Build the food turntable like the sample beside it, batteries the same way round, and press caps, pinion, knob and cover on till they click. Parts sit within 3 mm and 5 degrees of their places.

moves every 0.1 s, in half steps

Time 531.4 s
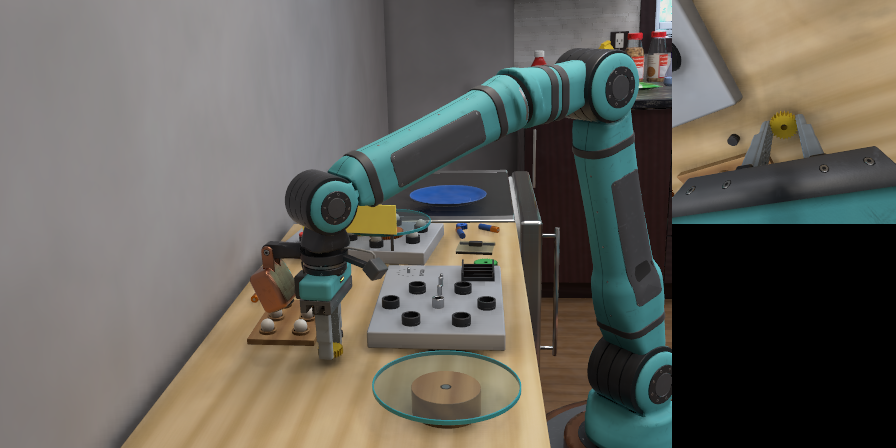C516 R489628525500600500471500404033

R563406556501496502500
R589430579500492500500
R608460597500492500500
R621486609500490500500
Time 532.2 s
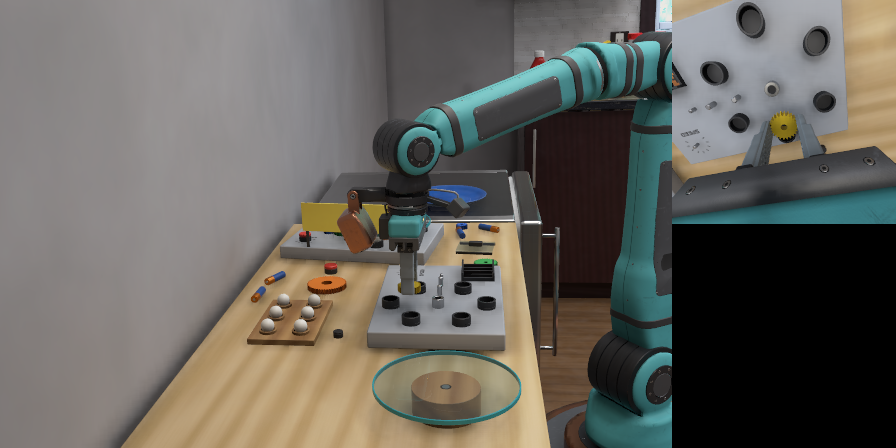C516 R524618556499600500480500402033

R593504582500492500500
R567504560
R546502540
R524502522502498498500
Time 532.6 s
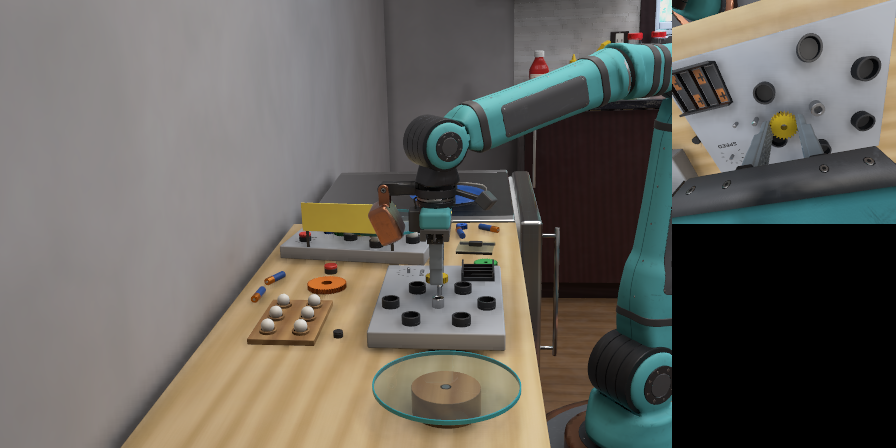C516 R535618566499600500483499402033

hold
hold
R502498500
hold
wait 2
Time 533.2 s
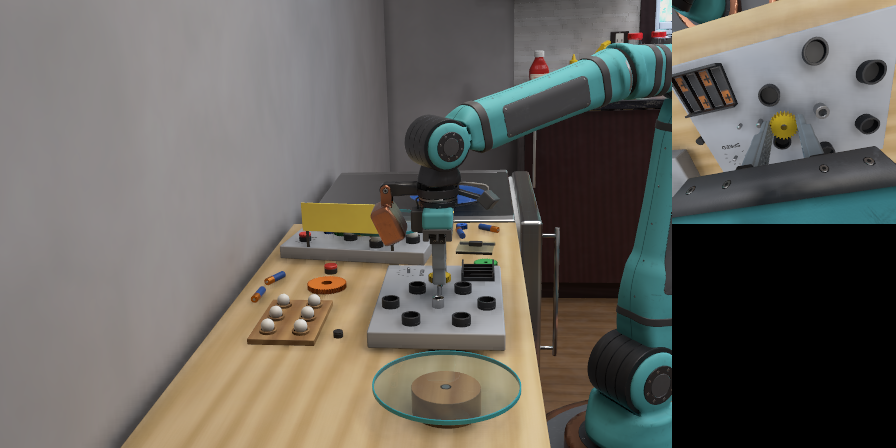C516 R535619567500600500483500401033

R502502500
R502506498
R502508498
R502510498
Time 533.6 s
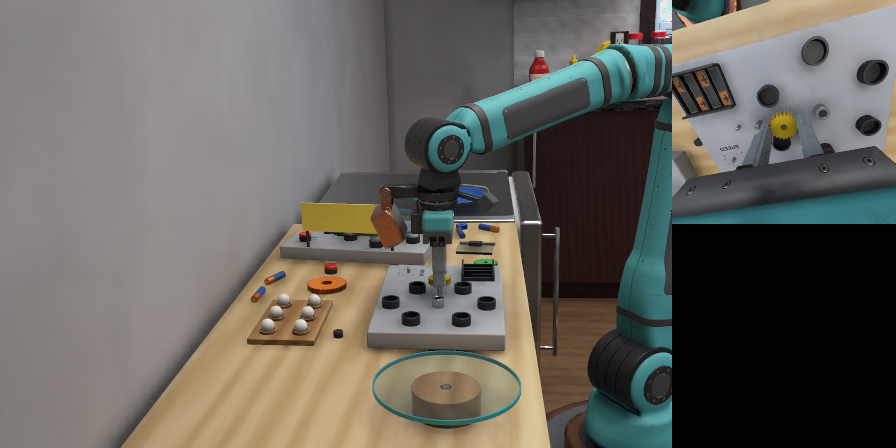C516 R535620566500600500483500401033

R502512500
R502516502
R502518502
R502518502
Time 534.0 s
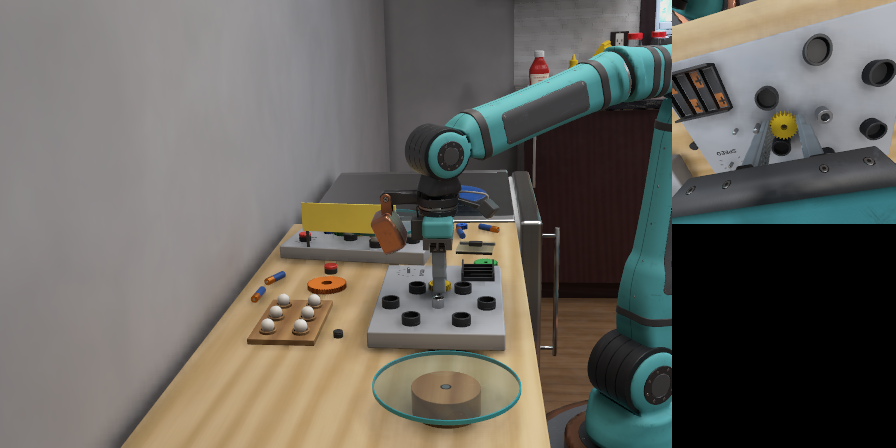C516 R535623566500600500483500401033

R502514500
R502510500
hold
hold
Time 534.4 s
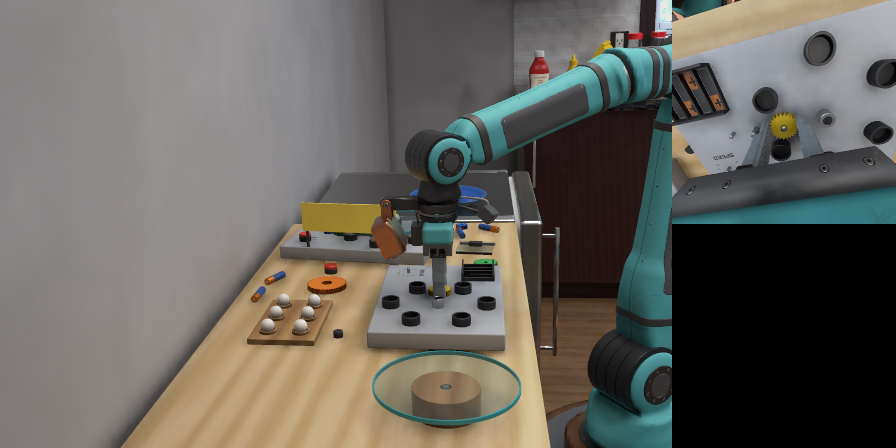C516 R535625566500600500483500401033

hold
hold
R502498502500500502510
R502498502500500502509
hold
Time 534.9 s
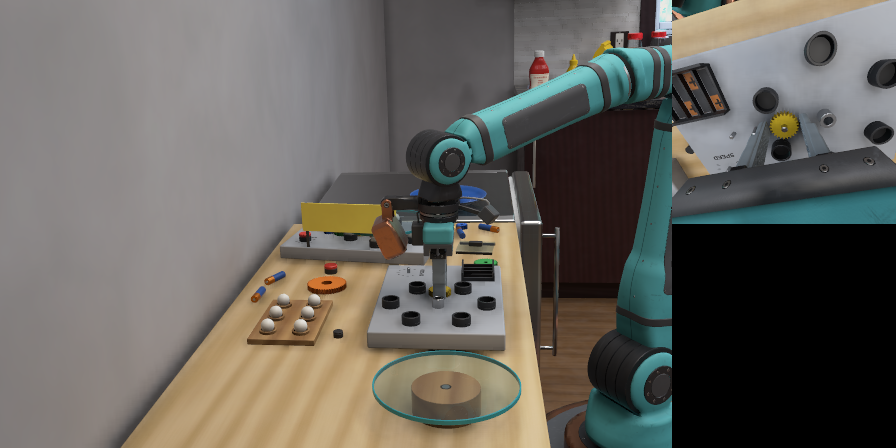C516 R535625566500600501483500401042

hold
R502492500
R502484500
R500474502
R493466507
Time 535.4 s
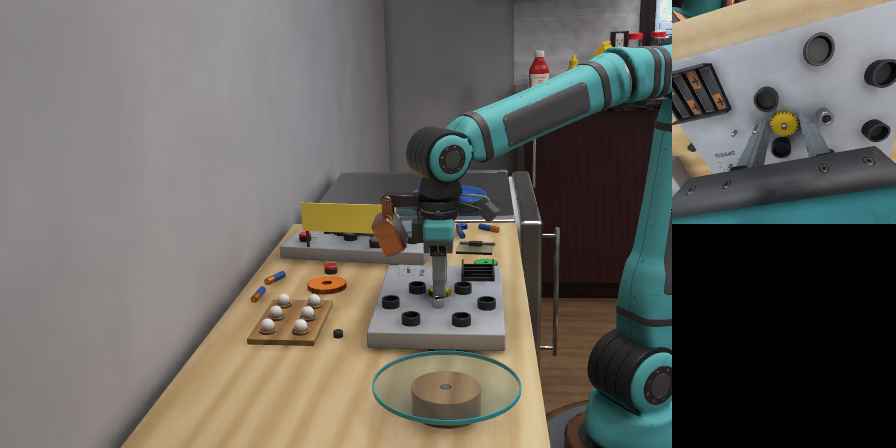C516 R535623566499600501483500401042

R479464518500498500500
R457472532
R431484550500496500500
R406496570500492500500
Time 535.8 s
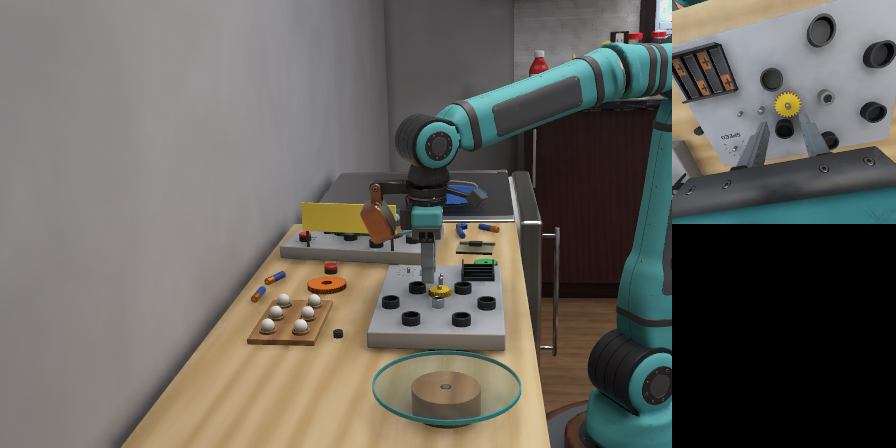C516 R530618571499600500484500401042

R386504585500490500506
R374512593500490500500
R369518598500490500517
R368520598500490500500
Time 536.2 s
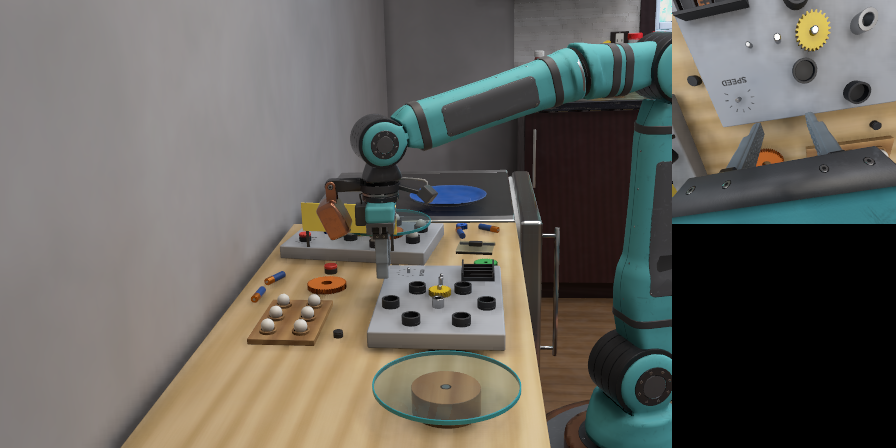C516 R510620585500600500490500401065

R377522591500490502518
R393520580502492502500
R416516562502494502500
R443510544502496502500
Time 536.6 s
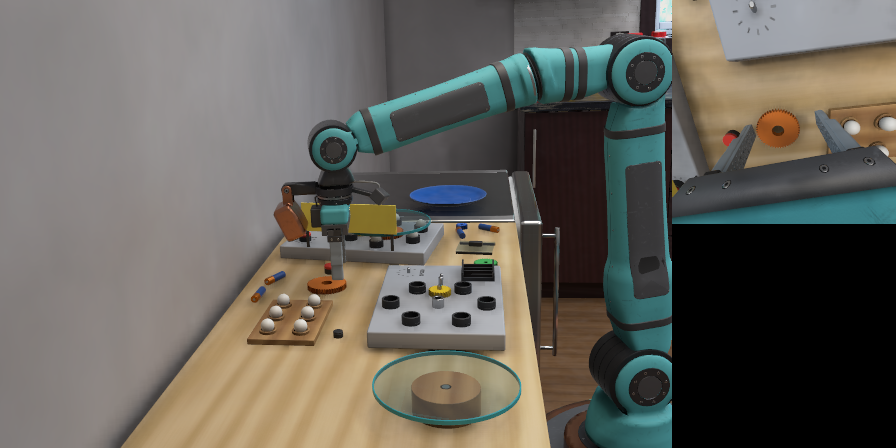C516 R491624598500600500495500400083

R465506528
hold
hold
hold
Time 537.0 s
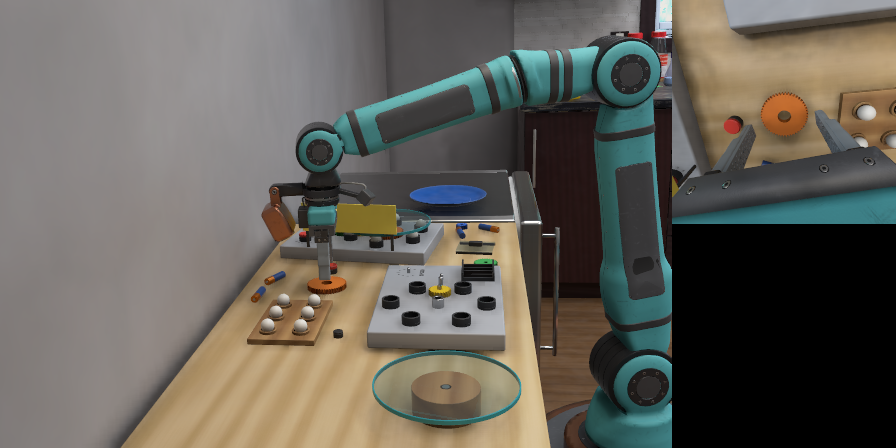C516 R486625602499600500496500400083

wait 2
R502508500500506500500
R502518500500510500500
R502530500500512500500
R502534500
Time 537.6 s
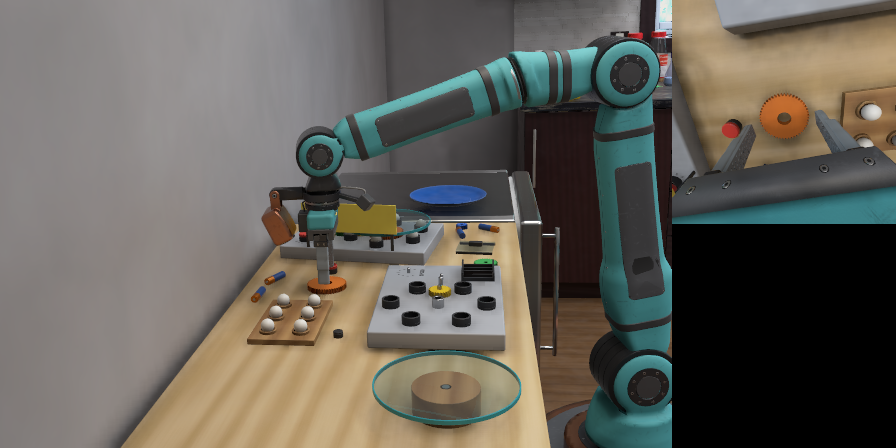C516 R486627602500600500492500400083

R502530500
R502522500
R502512500
R502506502500500500460
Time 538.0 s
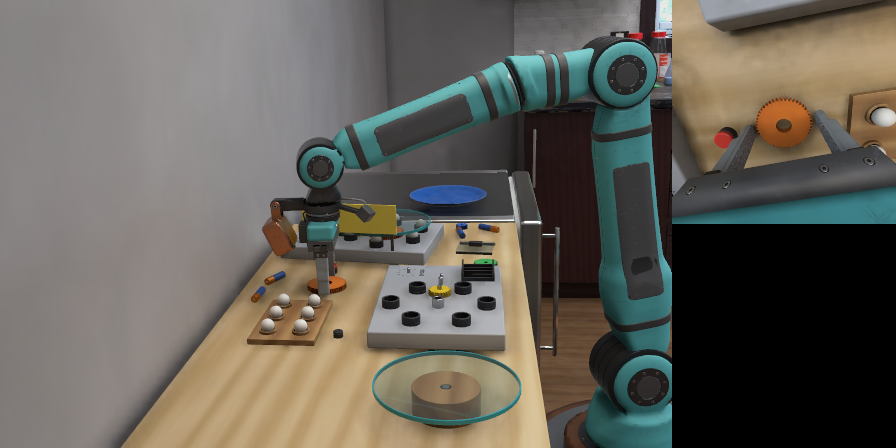C516 R486632602500600500490500401083

R502500502500500500460
R502498502498500500460
R502498500500500500490
R502498500500500500490
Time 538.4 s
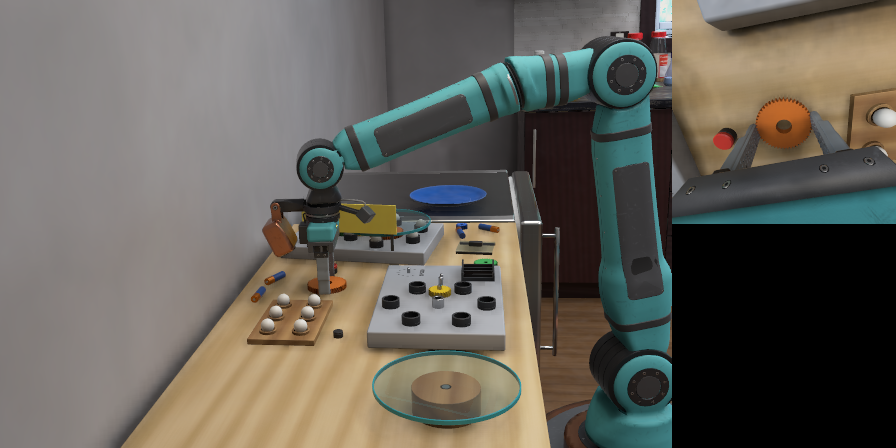C516 R486632602500600500490500400069

R502498500500500500490
hold
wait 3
R502494500
R506488497
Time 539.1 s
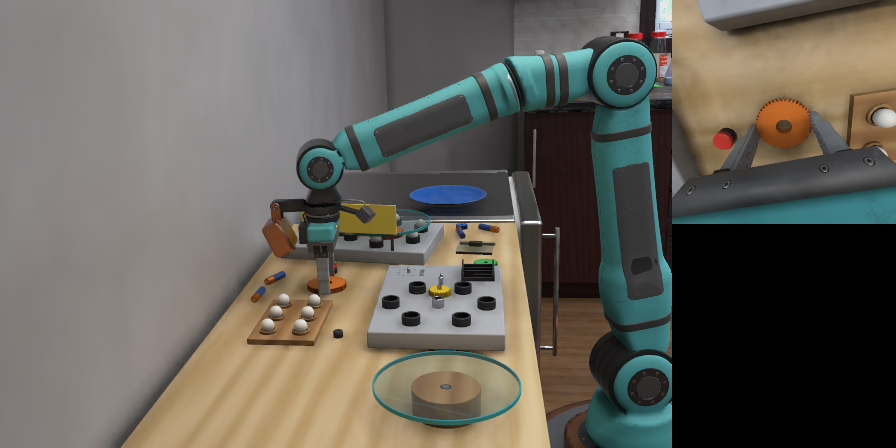C516 R486632602500600500490500400069

R517476486500494500500
R531466473500486500500
R551456449500474500500
R571450429500464500500
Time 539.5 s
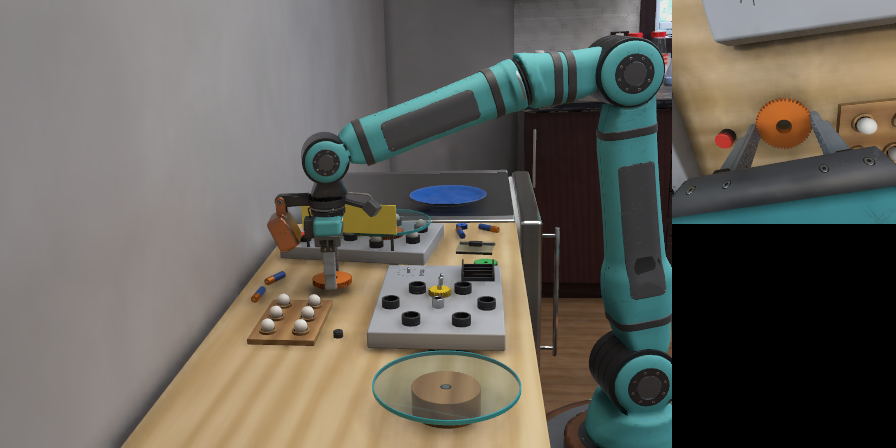C516 R490628598500600500496500400069

R591446407500452500500
R608448392500446500500
R616456383498440500500
R619466380498438500500
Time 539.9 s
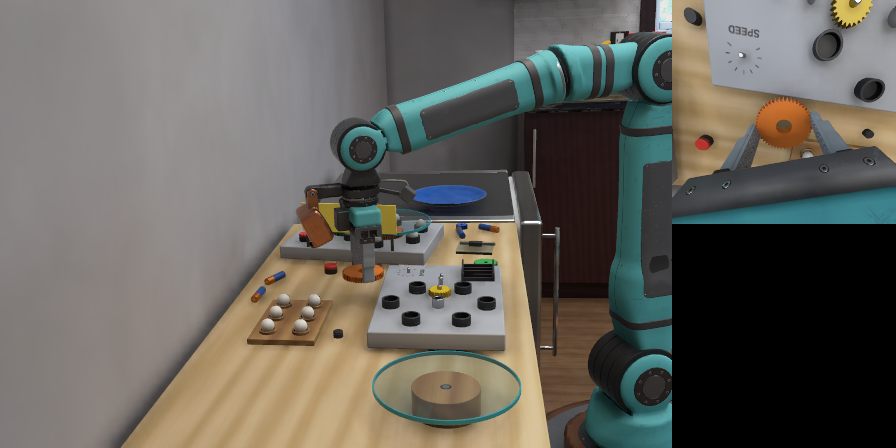C516 R506620581499600501525501403069

R619478380498438500500
R615488384498442499500
R603498395498448499500
R588504414498456499500
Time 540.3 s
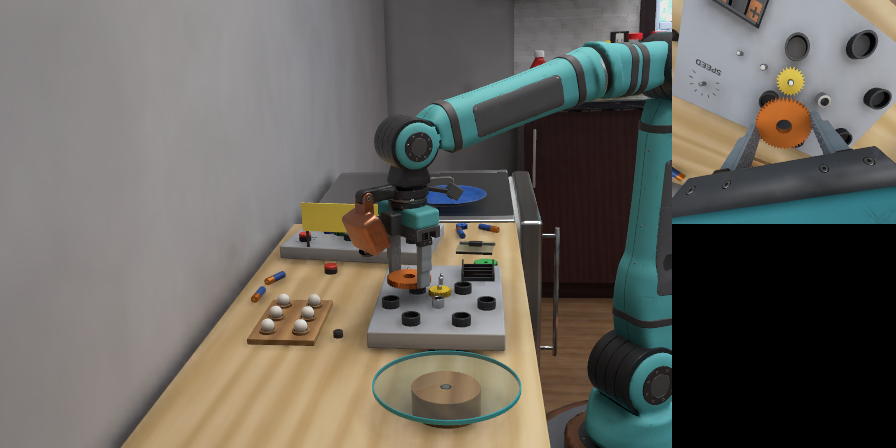C516 R522617564499600501552501415069

R564506437498468499500
R544506458498478499500
R524504478
hold
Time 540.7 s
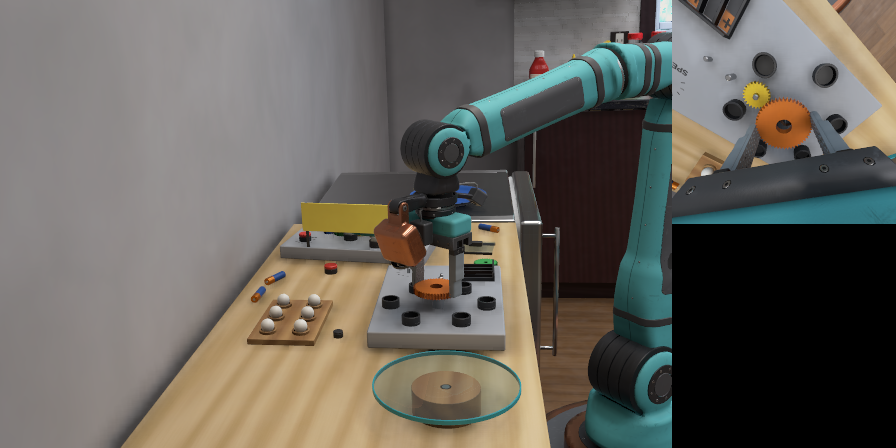C516 R533619554499600500568500426069

hold
R503498500
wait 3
R503502500
R501506499
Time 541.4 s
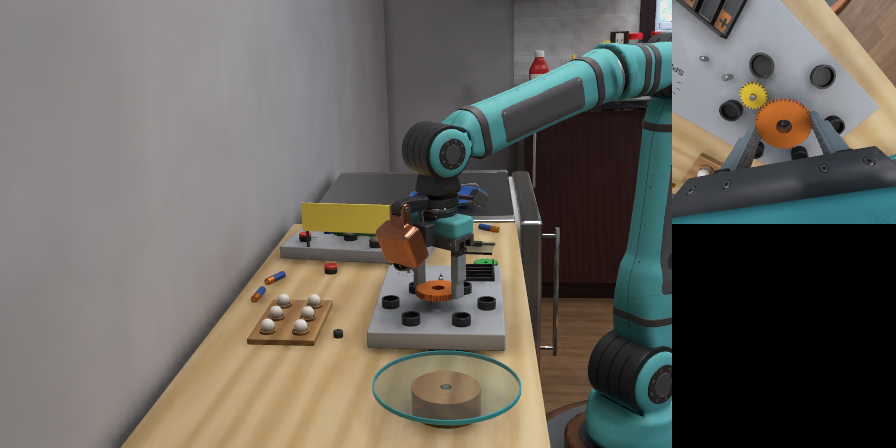C516 R533619553500600500568500427069

R501508499
R501510499
R501512501
R503516503
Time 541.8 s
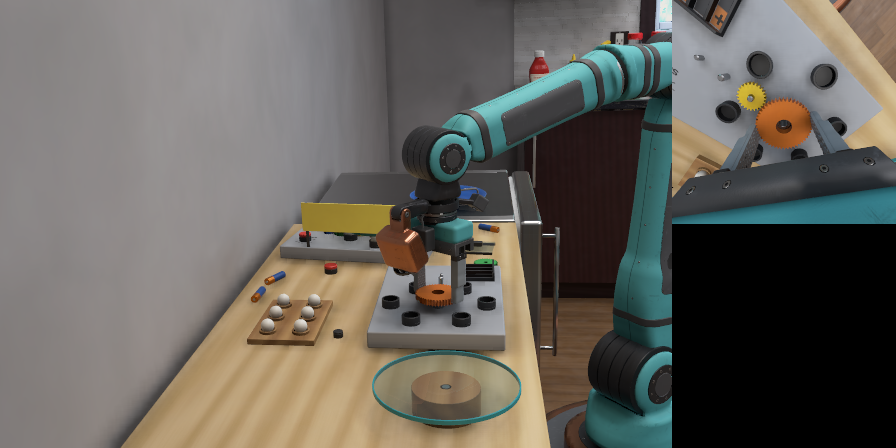C516 R533621553499600500568500427069

R503520503
R503526503
R501528501
hold
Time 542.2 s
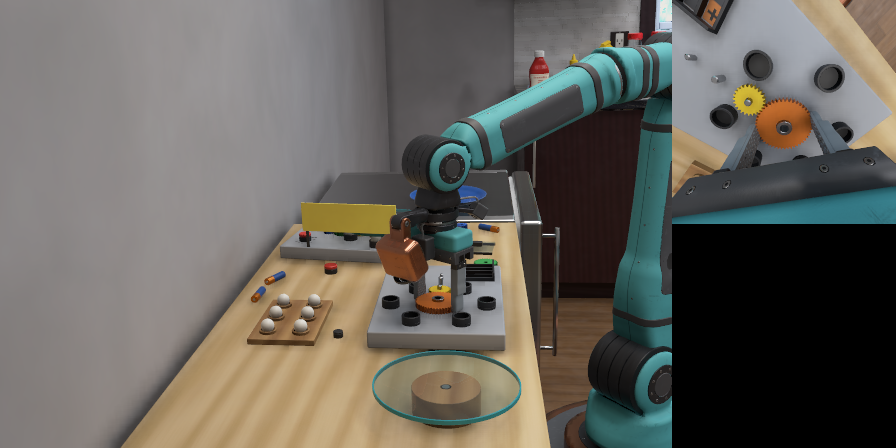C516 R533625553500600500568500427069

R503500500
hold
hold
hold
R503498500500500500510
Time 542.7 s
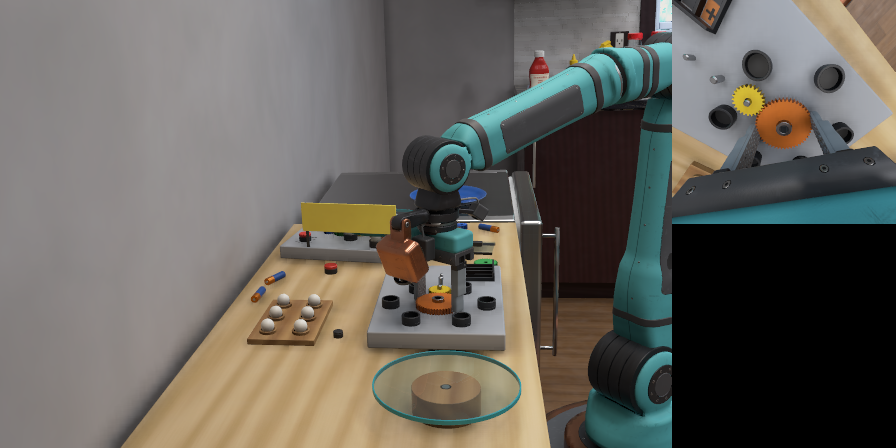C516 R533625553500600500568500427073

R503498500500500500509
hold
hold
R503488506
R506472511
